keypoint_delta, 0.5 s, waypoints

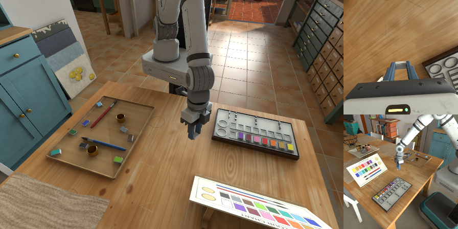R 90 502 416, 2 99 -11, 72 6 69, 29. Camera 574, 1 70 72, 100 -1 0

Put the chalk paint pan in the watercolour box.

R614500527526500491498500501
